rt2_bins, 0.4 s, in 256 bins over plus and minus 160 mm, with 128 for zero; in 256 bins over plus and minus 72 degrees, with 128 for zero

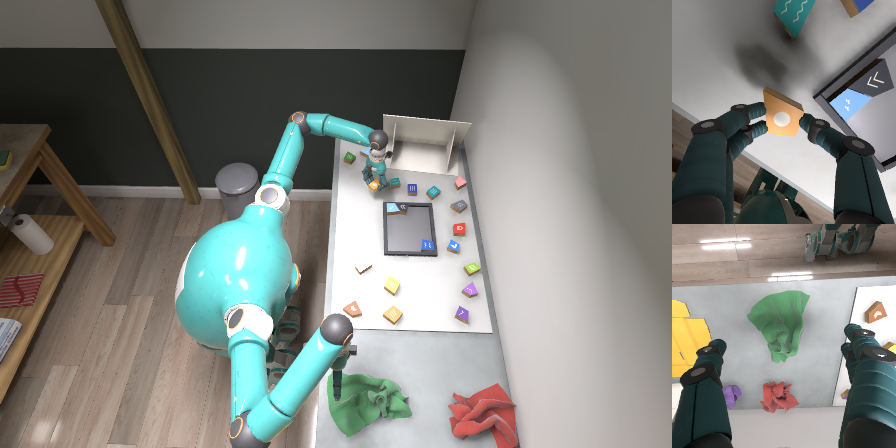R 333 -341 260, 0 0 -100, 0 100 0, 126, tips 0 -75 146, 12 74 147, -12 74 147. L 447 447 95, 0 0 -100, 67 -74 0, 32, tips 0 25 145, 12 -26 146, -12 -24 146. Base. Camera 368 -735 1412, -4 60 -80, 100 4 -2

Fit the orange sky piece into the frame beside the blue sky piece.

0 128 128 128 128 128 128 0 128 128 128 128 128 128 128 128 128 169 61 118 128 128 81 220 128 128 128 128 128 128 128 128 128 128 128 128
